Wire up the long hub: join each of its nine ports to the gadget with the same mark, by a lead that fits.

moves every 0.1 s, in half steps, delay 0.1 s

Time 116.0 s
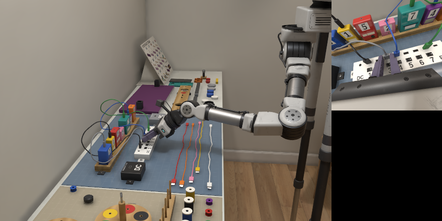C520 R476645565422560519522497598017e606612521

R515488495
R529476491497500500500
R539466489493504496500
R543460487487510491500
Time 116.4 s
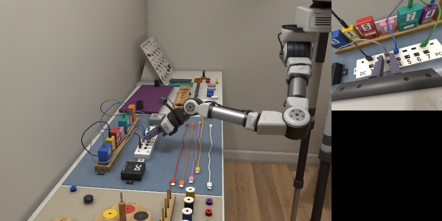C520 R480641564422560518522498598017e609611520

R543452484479516484500
R541450480473522479503e493392457
R536458471469526475500e483384464
R530470460464528474504
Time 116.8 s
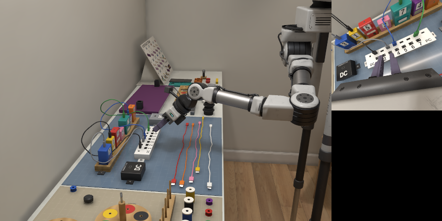C520 R489632560433572517535511593017e610596512

R524484452464528474500
R520494446465528473507
R517502441467528474500
R514506435466528475509
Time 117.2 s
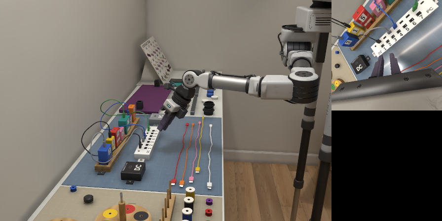C520 R495628550451587508557524579017e606576508

R512508434464526474500e473446506
R512508434464526474503e471448509
R514506432464528474500e475454510
R512506431464528474500e474462512
